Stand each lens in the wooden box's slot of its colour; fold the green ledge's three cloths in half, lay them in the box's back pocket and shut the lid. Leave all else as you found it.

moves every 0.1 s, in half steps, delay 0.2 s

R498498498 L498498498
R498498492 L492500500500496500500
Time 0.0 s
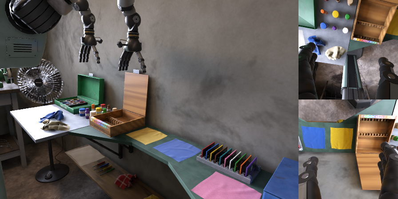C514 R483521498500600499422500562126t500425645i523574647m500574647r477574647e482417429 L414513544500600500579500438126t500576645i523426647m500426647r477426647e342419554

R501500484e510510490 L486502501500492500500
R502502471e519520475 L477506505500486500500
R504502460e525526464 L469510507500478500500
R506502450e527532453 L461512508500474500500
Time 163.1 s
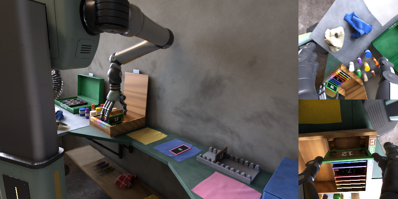C514 R458588510501600500430500429103t500437645i523579645m500558647r477578645e521483496 L352538544500600500506500600126t500576645i523426647m500426647r477426647e290454510

R502508498
R502508498
R502508498
R502508498
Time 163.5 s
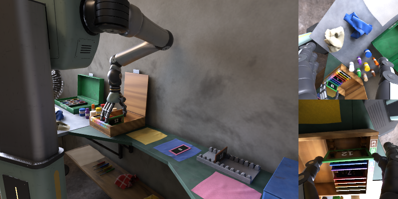C514 R458591510501600500430500429103t500437645i523579645m500558647r477578645e521485496 L352538544500600500506500600126t500576645i523426647m500426647r477426647e290454510

R501510496
R499510496
R500508498
R502506498
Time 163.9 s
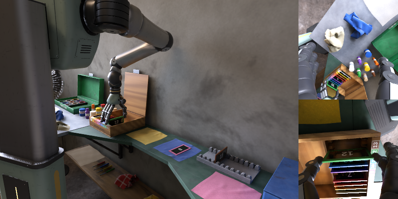C514 R458593510501600500430500429103t500437645i523579645m500558647r477578645e521486496 L352538544500600500506500600126t500576645i523426647m500426647r477426647e290454510

hold
hold
Rt500510502i500499500m500487501r500499500
hold
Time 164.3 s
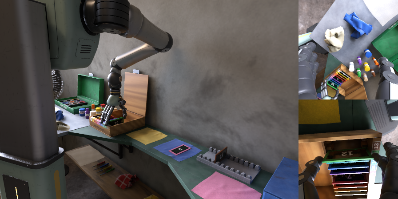C514 R458594510501600500430500429103t500437645i523579645m500558647r477578645e520487496 L352538544500600500506500600126t500576645i523426647m500426647r477426647e290454510

Rt500505501m500493501
Rt500500499i500501500m500499500r500501500
Rt500499500m500501500
Rt500499500
Rt500499500m500501500
R502498498t500499500m500501500
Rt500495501i500501499m500505500r500501499
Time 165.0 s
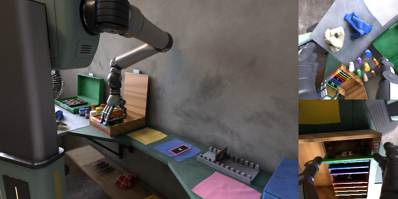C514 R458594510501600500430500429107t500435645i523579645m500559646r477579645e520487496 L352538544500600500506500600126t500576645i523426647m500426647r477426647e290454510

Rt500492501i500512493m500510500r500512493
Rt500494500i500514492r500514492
Ri500514492r500514492
Rt500500499i500513491r500511492
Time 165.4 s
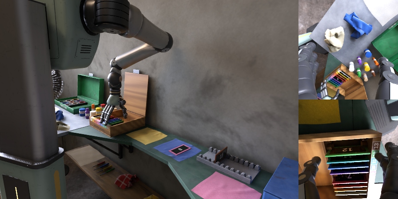C514 R458594510501600500430500429120t500429645i523584642m500566647r477584642e520487496 L352538544500600500506500600126t500576645i523426647m500426647r477426647e290454510

R502490498t500501500i500510492r500510493
R502476498i500508494r500508494
R505458495r500506495
R510442492r500502498
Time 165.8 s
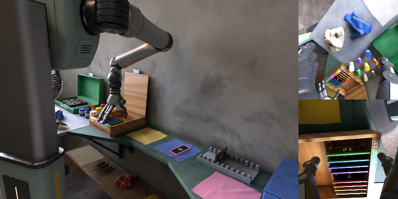C514 R458593510501600500430501429124t500429645i523599632m500570646r477599632e520487496 L352538544500600500506500600126t500576645i523426647m500426647r477426647e290454510

R531446483r500502498e535460482
R563464468i500502498r500504496e561468458
R583482458i500502498r500504496e577478439
R588492455e575480431
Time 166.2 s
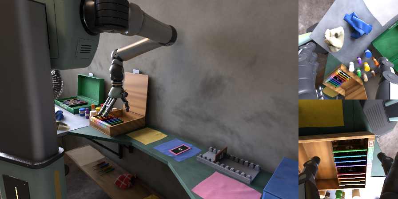C514 R463582507500600500430501429123t500429645i523601631m500570646r477600632e525480494 L352538544500600500506500600126t500576645i523426647m500426647r477426647e290454510

R590494454
R590494454
R587494455500498500500i500503497
R588496455
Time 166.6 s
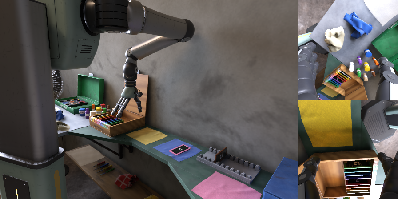C514 R482580498500600500430500429123t500429645i523601631m500570646r477600632e541475479 L353538544500600500506500600126t500576645i523426647m500426647r477426647e290454510

R588496455
R590494452e540486391
R588496451e528484394
R588496453500500498500e520494391
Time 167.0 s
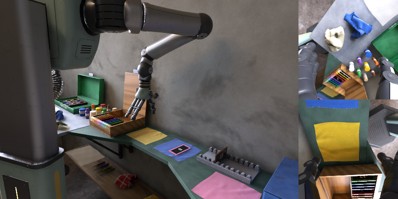C514 R501579488499600500430500428123t500429645i523601631m500570646r477600632e555473455 L352538544500600500506500600126t500576645i523426647m500426647r477426647e290454509

R588496451
R587498449
R585500447
R585498447
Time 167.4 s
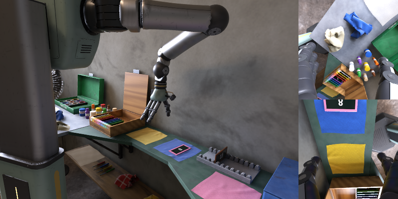C514 R520579478499600500430500428123t500429645i523601631m500570646r477600632e560472430 L353538544500600500506500600126t500576645i523426647m500426647r477426647e290454510

R581498448
R582500446500502498500
R582500444
R580500442e475510432
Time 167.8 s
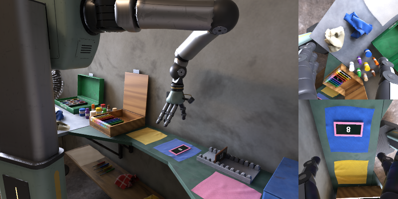C514 R539579467499600501430500428123t500429645i523601631m500570646r477600632e558473406 L353538543500600500506500600126t500576645i523426647m500426647r477426647e290454510

R578502444e475516442
R578502444
R580502442
R579502440498500498500
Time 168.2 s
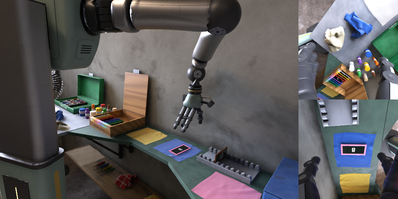C514 R557579455499600501430500429123t500429645i523601631m500570646r477600632e553475390 L353538543500600500506500600126t500576645i523426647m500426647r477426647e290454510

R578506443
R572516446
R563530452e500502500
R542544467e504508509
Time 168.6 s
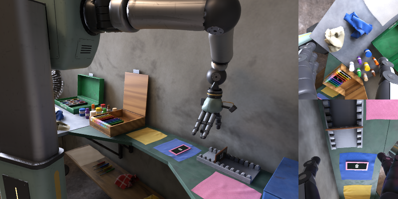C514 R574581442500600500430500429123t500429645i523601631m500570646r477600632e549475383 L353538543500600500506500600126t500576645i523426647m500426647r477426647e290454510

R523542481e510504518
R512532489e510496518
R505520493e506496511
Re503498505
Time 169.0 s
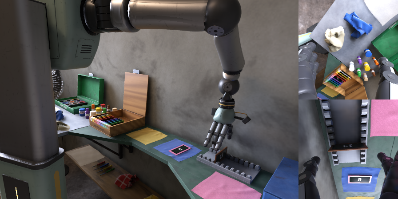C514 R583590436500600500430500429123t500429645i523601631m500570646r477600632e550476384 L353538543500600500506500600126t500576645i523426647m500426647r477426647e290453510

hold
hold
R498500498
R498502498
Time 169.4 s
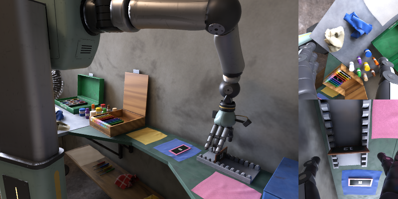C514 R583592435500600500430500429123t500429645i523601631m500570646r477600632e551475386 L353538543500600500506500600126t500576645i523426647m500426647r477426647e290454510

R496506499
R496512499
R496520499
R496522499
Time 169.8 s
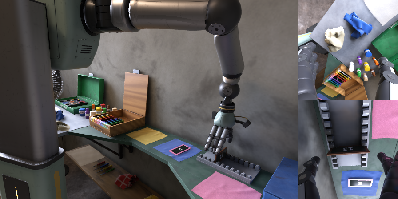C514 R583593435500600500430500429123t500429645i523601631m500570646r477600632e551475386 L353538543500600500506500600126t500576645i523426647m500426647r477426647e290454510

R498522498
R498520500
R498514498500500502500e508494517
R498508498e507492515
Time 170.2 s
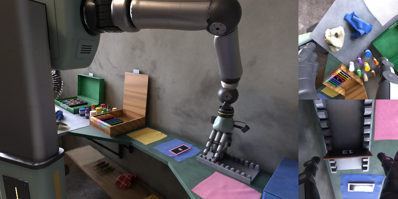C514 R583598435500600500430500429123t500429645i523601631m500570646r477600632e553475389 L353538543500600500506500600126t500576645i523426647m500426647r477426647e290454510

R498502498
hold
hold
hold
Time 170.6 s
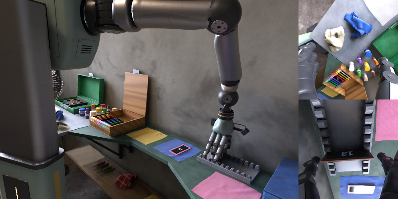C514 R583600435499600500430499429123t500429645i523601631m500570646r477600632e554474392 L353538543500600500506500600126t500576645i523426647m500426647r477426647e290454510

hold
hold
R496498499
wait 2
R498498500
hold
R498498498t500501499i500502498m500498500r500503497
Rt500505499m500494500
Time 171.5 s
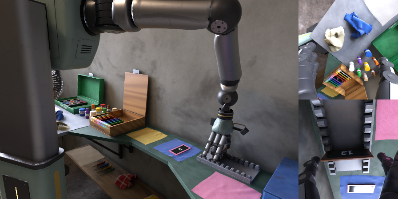C514 R582600436499600500430499429123t500429645i523601631m500570646r477600632e554474392 L353538543500600500506500600126t500576645i523426647m500426647r477426647e290454510

Rt500508500m500491500
Rt500510500m500490500r500503497
Rt500509500m500495500
Rt500507500m500495500
Rt500498501i500502498m500495501r500503497
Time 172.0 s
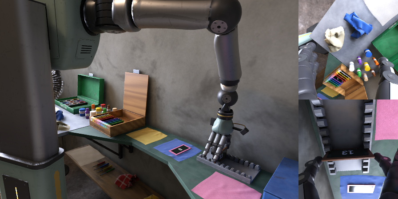C514 R582600436499600500430499429106t500437645i523600631m500560646r477599632e554474392 L353538543500600500506500600126t500576645i523426647m500426647r477426647e290454510

Rt500500502i500500499m500489502r500501499
Rt500505502i500496503m500484502r500498502
Rt500508502i500494505m500487501r500495504
Rt500511501i500495504m500486500r500494504
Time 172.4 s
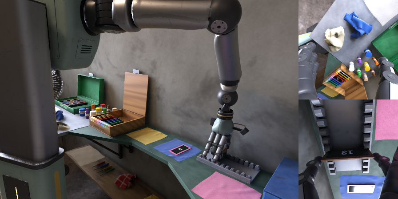C514 R582600435499600500430499429105t500435645i523598633m500558647r477598633e554474392 L353538543500600500506500600126t500576645i523426647m500426647r477426647e290454510

Rt500511501i500496502r500494504
Ri500497502r500495503
Rm500486501r500493504
Ri500494503m500485501r500493504
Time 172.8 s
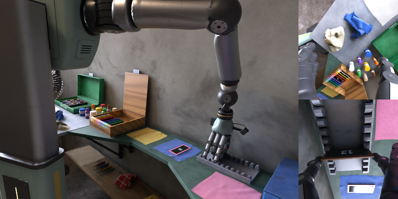C514 R582600436499600500430499429102t500437645i523590639m500557647r477591638e554474392 L353538544500600500506500600126t500576645i523426647m500426647r477426647e290454510

Ri500496503r500493504
Ri500496502r500494503
Ri500496502r500495502
Rt500510501i500499500m500484500r500496502
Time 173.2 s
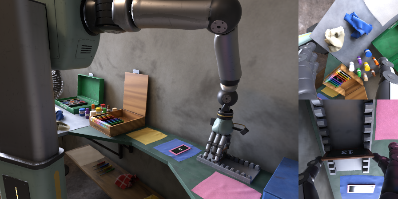C514 R582600436499600500430500429102t500438645i523587641m500557647r477584643e554474392 L353538543500600500506500600126t500576645i523426647m500426647r477426647e290454510

Rt500508500i500498501m500495500r500497501
Rt500505500i500498501m500502500
Rt500503499i500498501m500506500r500501499
Rt500497500i500504497m500511501r500508496
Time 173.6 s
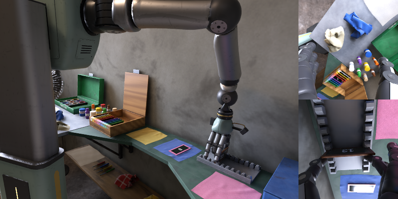C514 R582600436499600500430500428078t500446646i523584643m500542647r477579645e554474392 L353538544500600500506500600126t500576645i523426647m500426647r477426647e290454510

R499498494500502500500t500488500i500512492m500518500r500517491
Rt500484499i500517489m500522499r500522486
Rt500486499i500513491m500519498r500515490
R502500498t500487498i500510492
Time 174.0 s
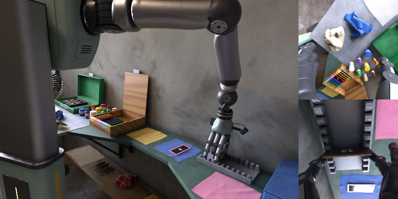C514 R582600436499600500430499429096t500442646i523589639m500555648r477590639e554474392 L353538544500600500506500600126t500576645i523426647m500426647r477426647e290454510

Rt500494499m500504499r500504496
Rm500501500
Ri500502498
hold
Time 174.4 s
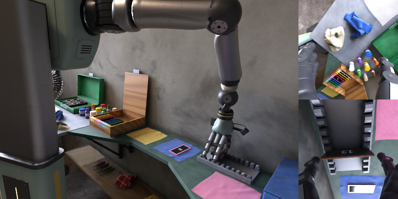C514 R582600435499600500430500429123t500429645i523601630m500569646r477601631e554474392 L353538543500600500506500600126t500576645i523426647m500426647r477426647e290454510

hold
Rt500501500
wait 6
R503496493500500498500
R508496488
R506498491502502498500
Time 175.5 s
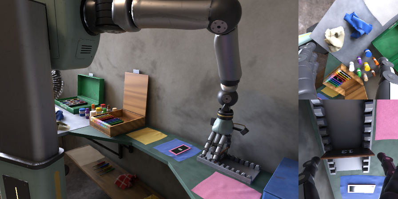C514 R582600436499600500430500429123t500430645i523602629m500570647r477602629e554474392 L353538543500600500506500600126t500576645i523426647m500426647r477426647e290454510

hold
R498498498500500500500
hold
hold
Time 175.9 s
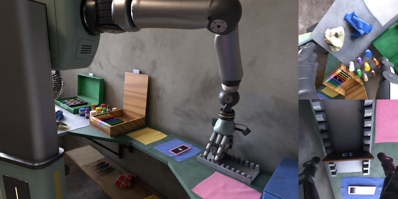C514 R584600434501600500429501430123t500430645i523602629m500570647r477602629e553474391 L353538543500600500506500600126t500576645i523426647m500426647r477426647e290454510

hold
hold
R498498500
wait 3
Rt500504500m500496500
Rt500507500m500493500
Rt500510500m500490500
Rt500504501m500499501
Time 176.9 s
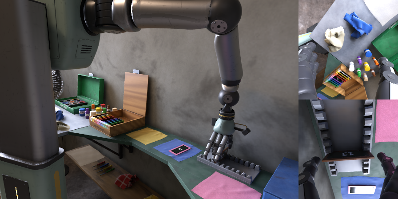C514 R584600435500600500429500429121t500430645i523602629m500569647r477602629e553474391 L353538543500600500506500600126t500576645i523426647m500426647r477426647e290454510

Rt500503501i500498502m500494501r500497503
Rt500505502i500495504m500490502r500494505
Ri500494505r500494505
Rt500506501i500494505r500494505
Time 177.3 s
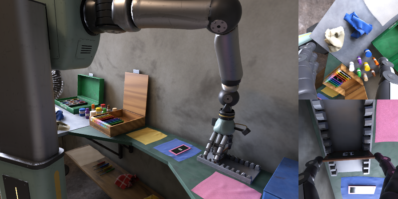C514 R584600435500600500429500429109t500437645i523602629m500563647r477602629e553474391 L353538543500600500506500600126t500576645i523426647m500426647r477426647e290454510

Ri500494505m500491501r500494505
Ri500493505r500493505
Rt500506501i500493504r500493505
Ri500493504r500493504
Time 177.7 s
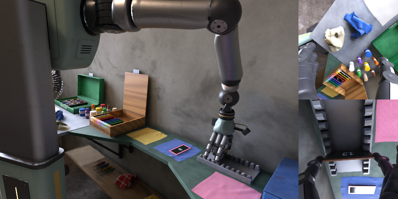C514 R584600434500600500429500429104t500438646i523596635m500559648r477595635e553474391 L353538543500600500506500600126t500576645i523426647m500426647r477426647e290454510

Ri500493504r500493504
Ri500494503r500494504
Ri500494503r500493503
Ri500495503
